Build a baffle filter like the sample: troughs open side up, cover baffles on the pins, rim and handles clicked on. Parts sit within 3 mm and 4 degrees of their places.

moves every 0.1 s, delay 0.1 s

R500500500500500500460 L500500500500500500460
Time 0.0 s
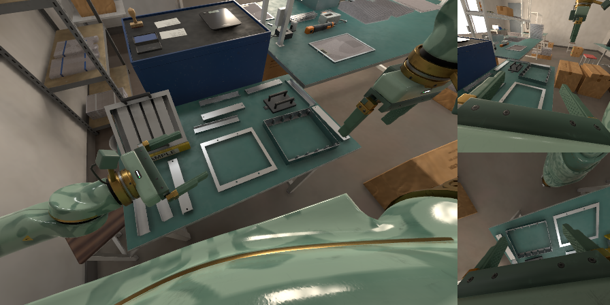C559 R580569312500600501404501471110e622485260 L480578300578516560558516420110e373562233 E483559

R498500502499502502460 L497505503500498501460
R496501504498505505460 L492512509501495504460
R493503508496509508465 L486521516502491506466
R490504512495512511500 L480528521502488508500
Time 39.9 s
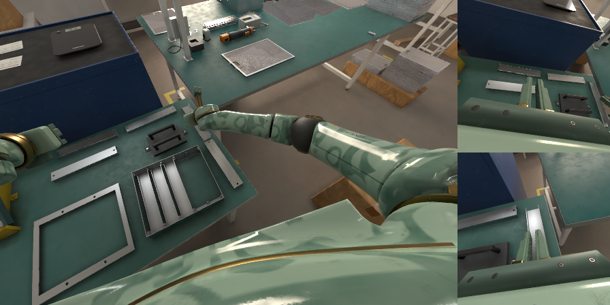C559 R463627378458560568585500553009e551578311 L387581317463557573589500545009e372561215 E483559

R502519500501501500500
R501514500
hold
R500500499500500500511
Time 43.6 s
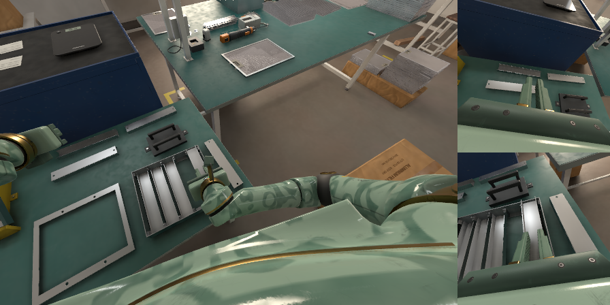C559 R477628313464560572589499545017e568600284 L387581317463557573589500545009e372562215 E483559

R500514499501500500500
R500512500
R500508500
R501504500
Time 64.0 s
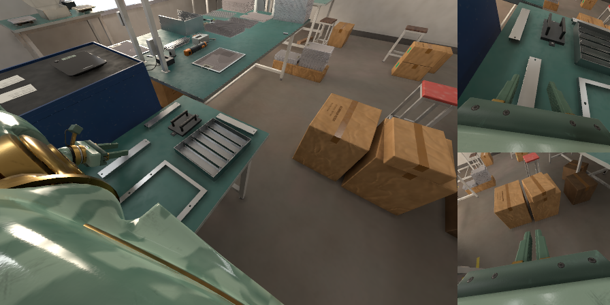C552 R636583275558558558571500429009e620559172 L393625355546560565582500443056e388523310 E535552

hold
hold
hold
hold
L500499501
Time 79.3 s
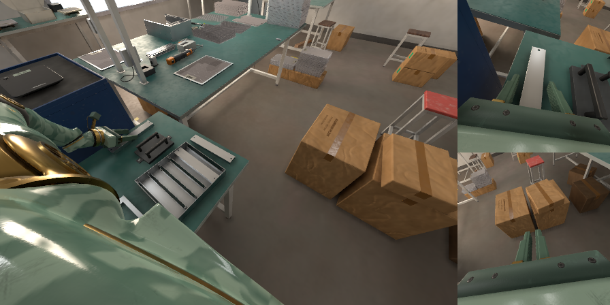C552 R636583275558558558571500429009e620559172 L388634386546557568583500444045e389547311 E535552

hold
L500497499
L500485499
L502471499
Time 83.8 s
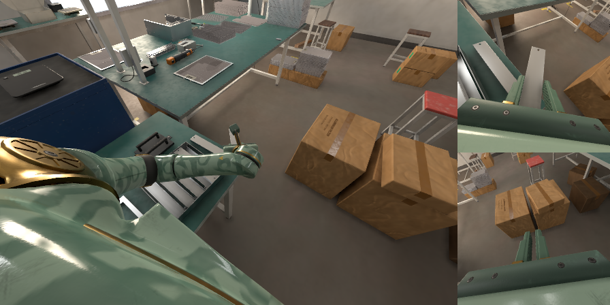C552 R636583275558558558571500429009e620559173 L508620356492561579599500510037e441595311 E535552

B506484534
B508479545
B510474554
B512470563
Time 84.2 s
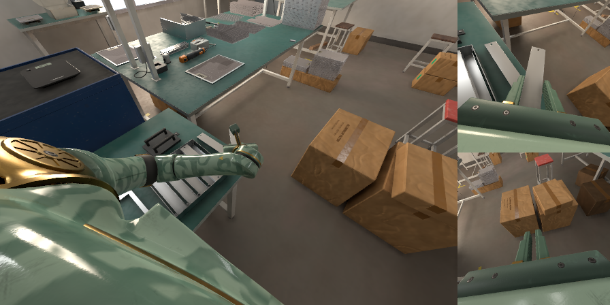C552 R636583275558558558571500429009e622559175 L508620356492561579599500510037e441595310 E535552

B513468570
B515466575
B515464579
B516462581
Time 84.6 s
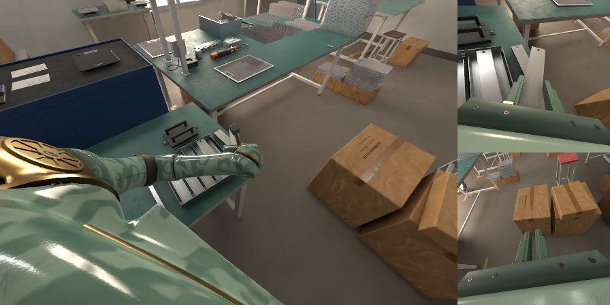C552 R636583275558558558571500429009e620559173 L508620356492561579599500510037e441595312 E535552

B516463579
B515464577
B514466575
B513468569
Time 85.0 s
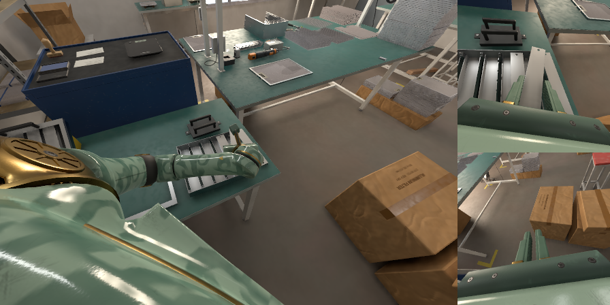C552 R636583275558558558571500429009e622559175 L508620356492561579599500510037e440595310 E535552

B512471562
B510475553
B508480544
B506485533
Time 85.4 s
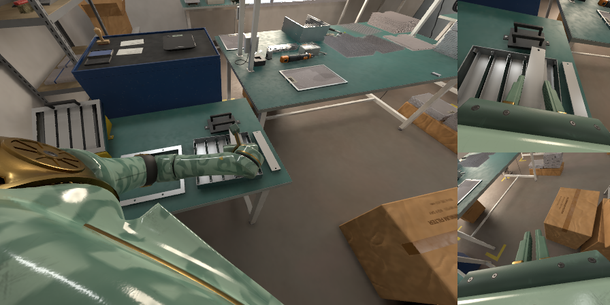C552 R636583275558558558571500429009e621559174 L508620356492561579599500510037e440595311 E535552

B504490521
B501495510
hold
hold
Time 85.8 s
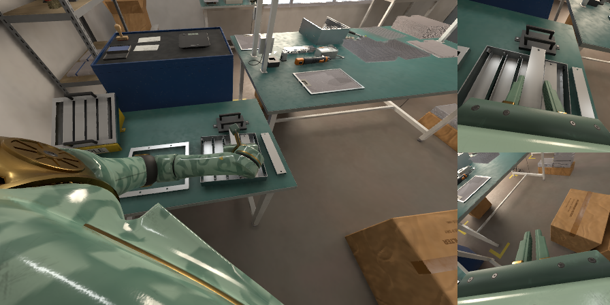C552 R636583275558558558571500429009e619559172 L508620356492561579599501510037e441595311 E535552

hold
hold
hold
hold
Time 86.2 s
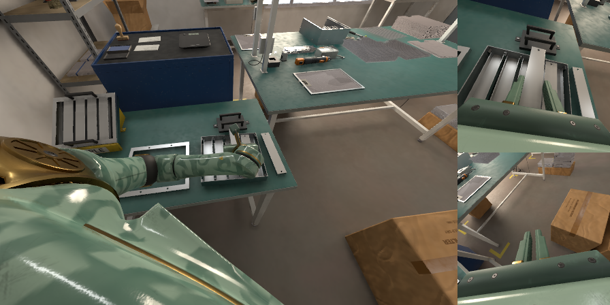C552 R636583275558558558571500429009e620559172 L508620356492561579599500510037e441595312 E535552

hold
L500501499
L501504498
L501505498
L501505498
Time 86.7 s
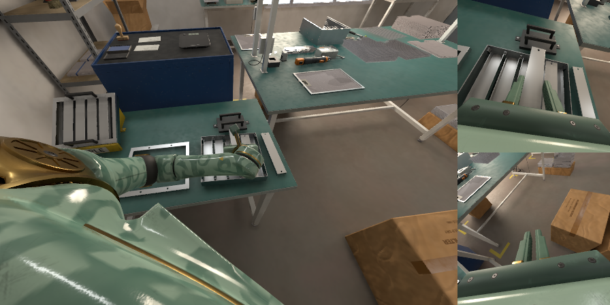C552 R636583275558558558571500429009e620559172 L508620356492561579599500510037e441595311 E535552

L501505498501500500500
L501505498
L501505498
L500505499500499500500
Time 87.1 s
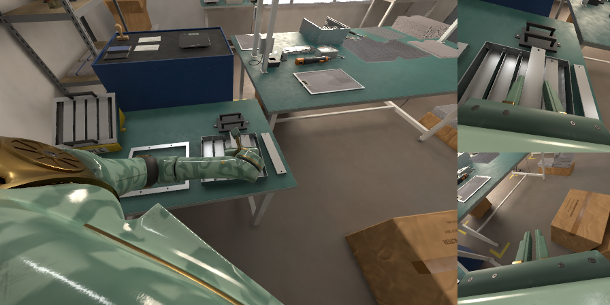C552 R636583275558558558571500429009e620559172 L509623355492560580599500510037e442595311 E535552

L500505500
L500505501
L500504502
L499504503
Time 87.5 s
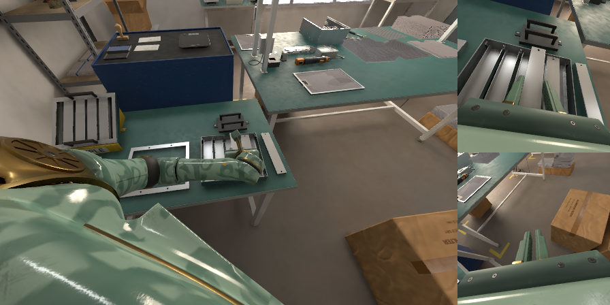C552 R636583275558558558571500429009e620559172 L509626355491560580599500511037e442595311 E535552

L499503501501500498500
L499503500503500496500
L499503499504500496500
L500503499503500496500
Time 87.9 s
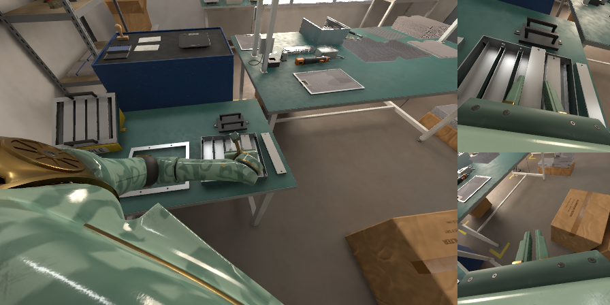C552 R636583275558558558571500429009e620559172 L509627355493559581599498511037e441595311 E535552

L500504499502500496500
L499504500501500495500
L499505500500500494500
L500505499500500494500
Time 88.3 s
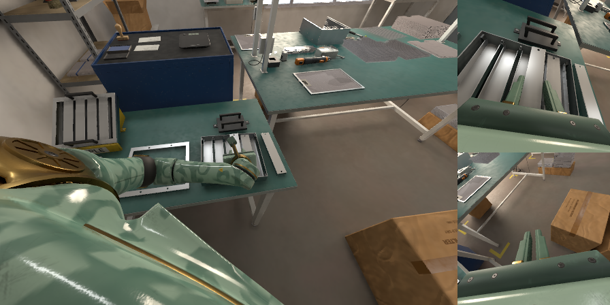C552 R636583275558558558571500429009e620559172 L509629355497556583599490511037e438594311 E535552

L500506499501500494500
L499505500501500494500
L499504500500500495500
hold
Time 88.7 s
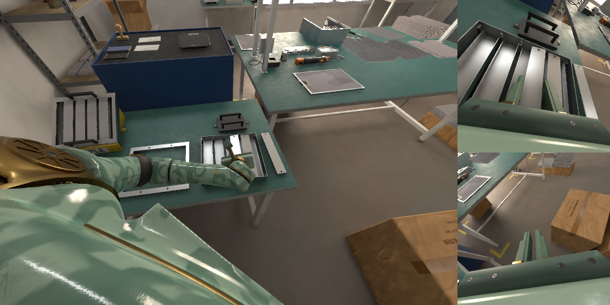C552 R636583275558558558571500429009e620559172 L509631355502555583598482510037e436594311 E535552

hold
R498512497500499500540 L499501499500500500510
R495525494500497500540 L499499499500500500509
R493538491500495500540 L499486500
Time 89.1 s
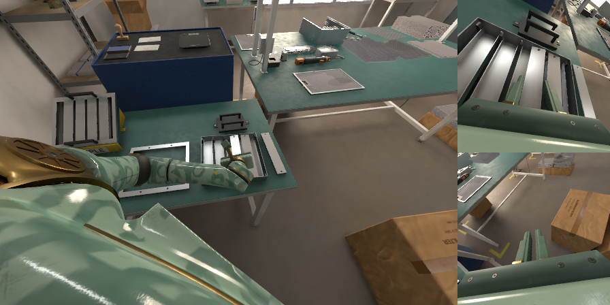C552 R636585274557558558571500430011e619559172 L509631355503555583597480510039e435594311 E535552

R491546490500495500514 L499469501
R490551489499494500500 L497459504500504502500
R489551489499494501500 L493455509501509503500e484480518
R490547490499494501500 L489455515501513505500e475469524
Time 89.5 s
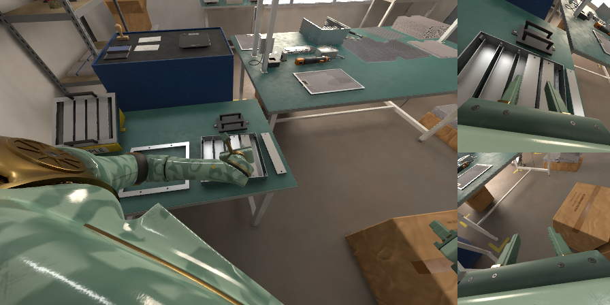C552 R632606270552558562577499436056e616562165 L508619356505556583598481506046e432590315 E535552

R491541491500495501500 L486458518501516506500
R494527493500496500500 L486460518501517507500
R497514496 L486461518501518507500
L486460519500518507500
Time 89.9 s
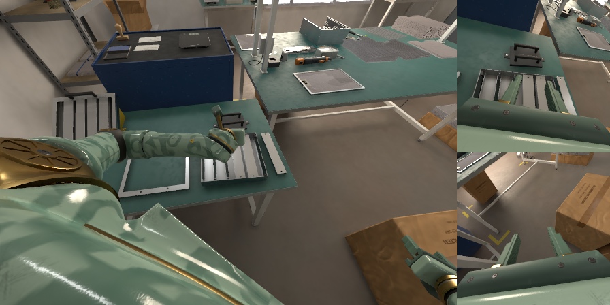C552 R629621267547559565581500442056e613565163 L503601364519555581598490483046e418572324 E535552

L486461518500517506500
L487466516501515505500
L490472513501513504500
L494484507
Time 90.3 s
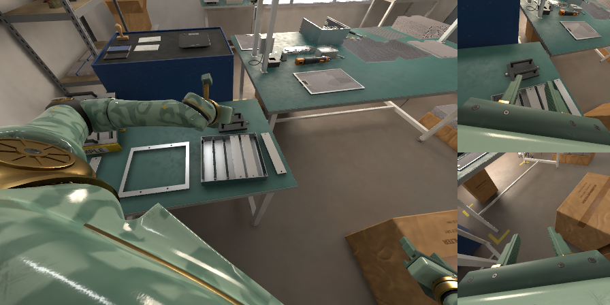C552 R629622267547559565581500442056e613565163 L497586371533557575592499461046e406555325 E535552

L498493503500502501500
L500500500
hold
hold
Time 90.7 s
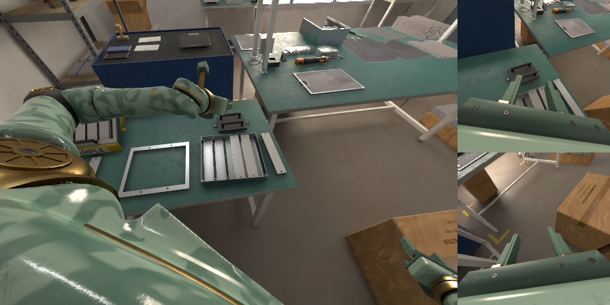C552 R629622267547559565581500442056e613565163 L496583372535558574590500457046e405553325 E535552

R499500500
B500500503
B501500510
B502501521
B504501533
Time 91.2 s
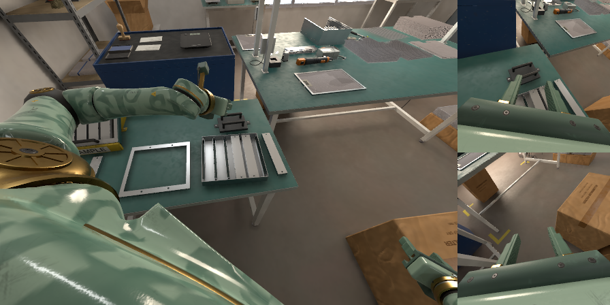C552 R629622267547559565581500442056e613565164 L496583372535558574590500457046e405553325 E535552

B505501545
R500499500 B505502555
B506502562
B507502570
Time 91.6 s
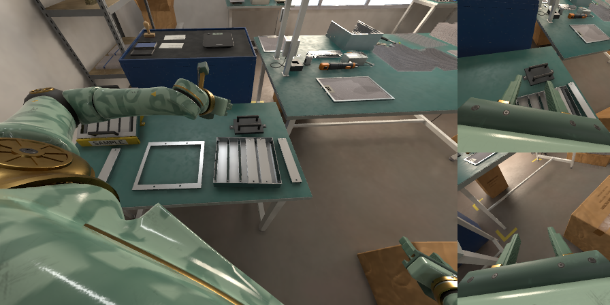C552 R629622267547559565581500442056e613565163 L496583372535558574590500457046e405553325 E535552

B507503576
B508503579
B508503580
B508503579
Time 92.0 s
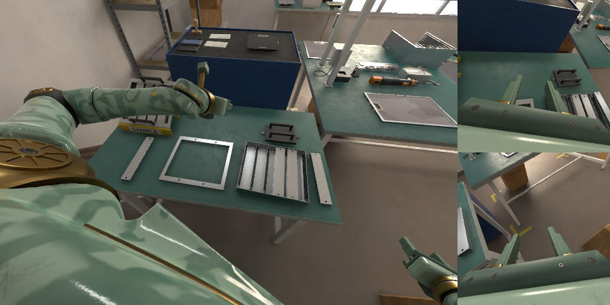C552 R629622267547559565581500442056e615565167 L496583372535558574590500457046e402553323 E535552

B508503579
B507502576
B507502571
B506502563
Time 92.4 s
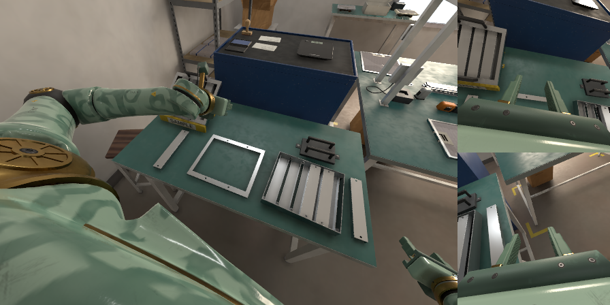C552 R629622267547559565581500441056e615565167 L496583372535558574590500457046e403553323 E535552

B505502554
B504502544
B504501534
B503501523
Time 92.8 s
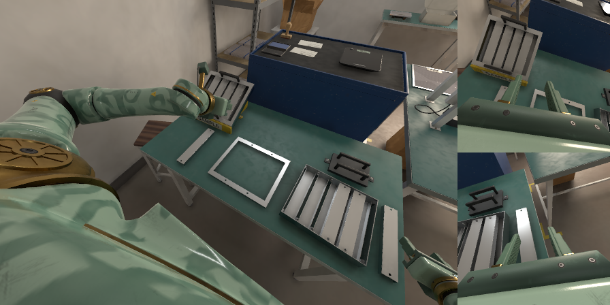C552 R629622267547559565581500441056e613565163 L496583372535558574590500457046e405553325 E535552

B501500511
hold
hold
L500499499
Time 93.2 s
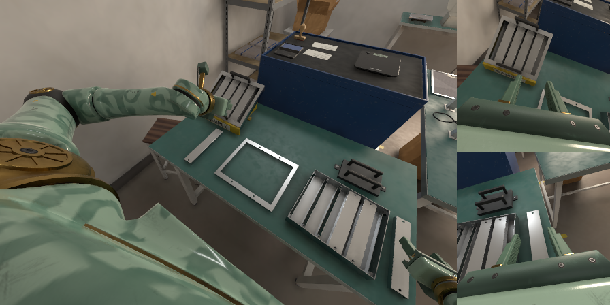C552 R629622267547559565581500441056e613565163 L496583372535558574590500457046e405553325 E535552

hold
hold
hold
R501513501
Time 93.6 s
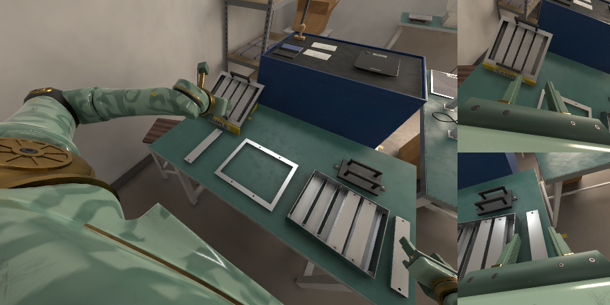C552 R629622267547559565581500442056e613565163 L496583372535558574590500457046e405553325 E535552

R501526503500500499500
R500530503
R500523501
R500514499
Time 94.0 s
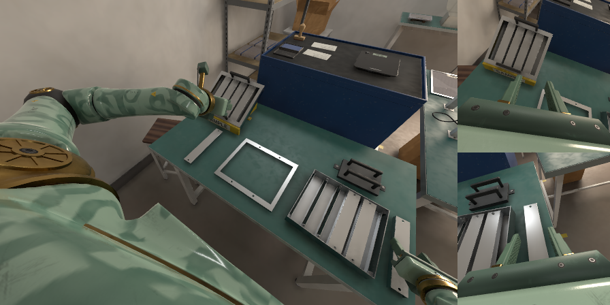C552 R629631268548559565581499442056e611570165 L496583372535558574590500457046e405553325 E535552

hold
hold
R500499500500500500472
hold
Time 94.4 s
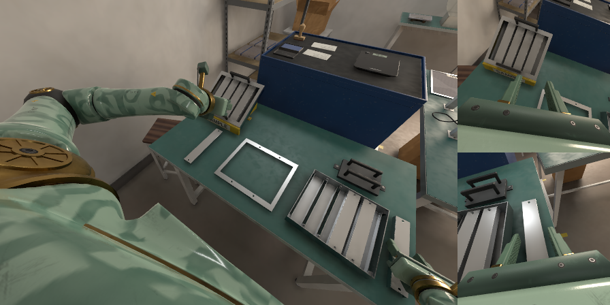C552 R629634268548559565581499442054e610572166 L496583372535558574590500457046e405553325 E535552

hold
hold
R500498500
R499486500
R498473501
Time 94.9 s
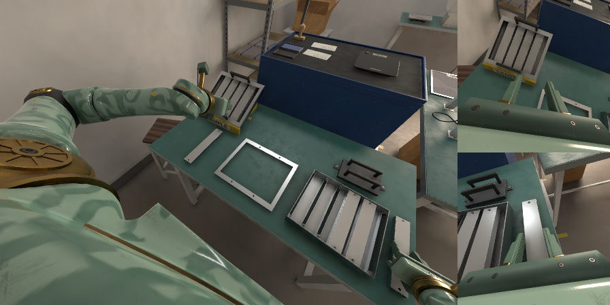C552 R629633268548559565581499442038e611571165 L496583372535558574590500457046e405553325 E535552

R491466506
R481466512
R470477520500501500500
R463491526499502501500
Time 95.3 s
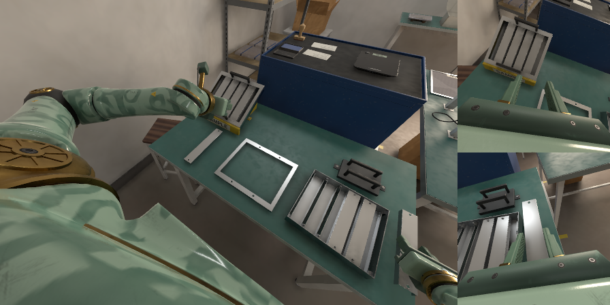C552 R624620271548559565581499441038e612571168 L496583372535558574590500457046e405553325 E535552

R459499530499502501500
R459500530499502501500
R458500529500502501500
R458499529500502501500
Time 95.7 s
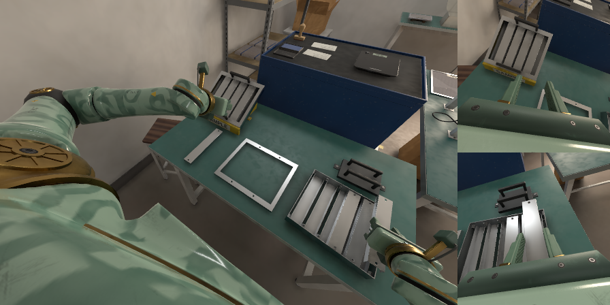C552 R607619284549561562579499439038e604588183 L496583372535558574590500457046e405553325 E535552

R459499528499502501500
R461500527
R470505520500501501500
R481509512500501501500
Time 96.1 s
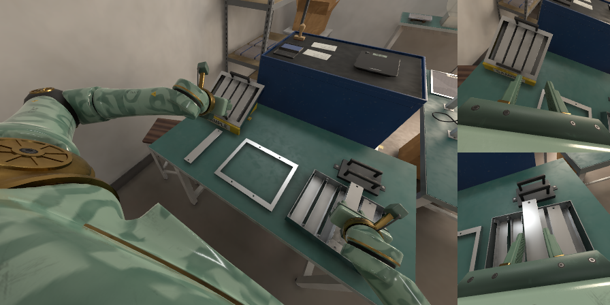C552 R592619294550562561577499437038e594597195 L496583372535558574590500457046e405553325 E535552

R491507505
hold
hold
hold
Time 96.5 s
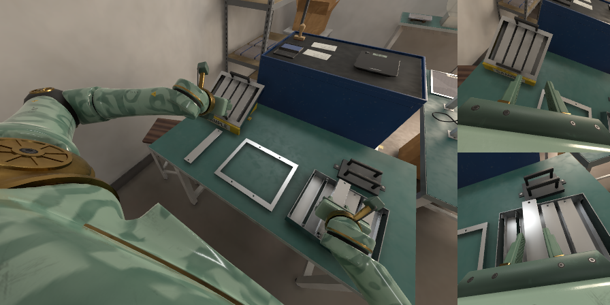C552 R587622297550562560577500436038e590599200 L496583372535558574590500457046e405553325 E535552

hold
R500500499
R501500499
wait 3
R500501499
R500503500
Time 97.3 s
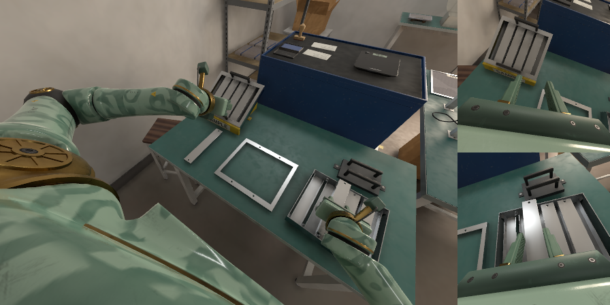C552 R588622297550562560577500436038e590599199 L496583372535558574590500457046e405553325 E535552

R500505500500500499500
R500505501500501499500
R501505501
R501504501
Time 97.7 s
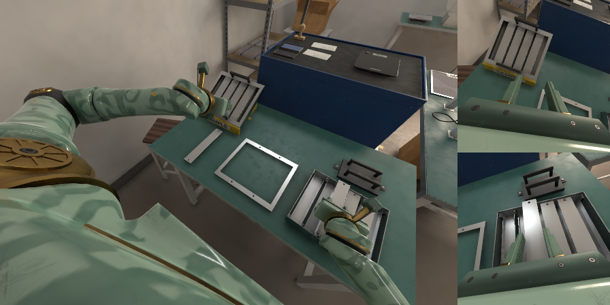C552 R588624298551562560576499436038e590600200 L496583372535558574590500457046e405553325 E535552

R501504501500500499500
R500504500500500497500
R500503500500500495500
R500504500499500495500
